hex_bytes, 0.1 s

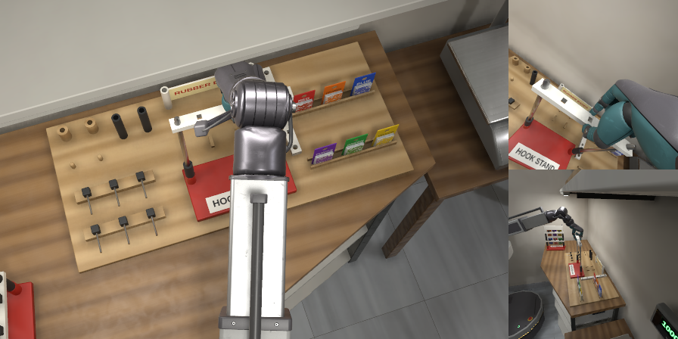R -31 1011 514, 0 100 -1, -29 1 96, 1, tips 15 32 122, 15 65 123, 7 33 70, -8 29 64, -17 31 56. Camera 1324, 1 93 37, 100 -1 0

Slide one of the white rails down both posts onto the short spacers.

7FE8058B58028007F1FFF800800800800800800800800800800800800800800800
